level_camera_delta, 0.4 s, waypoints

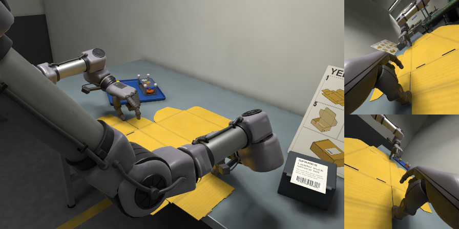R 118 488 652, -19 91 37, -44 -42 80, 44, tips 15 7 122, 24 87 123, 5 44 74, -11 40 66, -27 38 60. L -130 488 893, 37 91 -20, -78 42 46, 44, tips 15 -7 122, 24 -87 123, 5 -44 74, -11 -40 66, -27 -37 59. Base. Camera 1317, 2 47 88, 100 -4 0

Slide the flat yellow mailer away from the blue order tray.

R484504492499500501505t502496498i500498498m500500500r500500500l500500500 L483504492499500501505t502503498i500502498m500500500r500500500l500500500
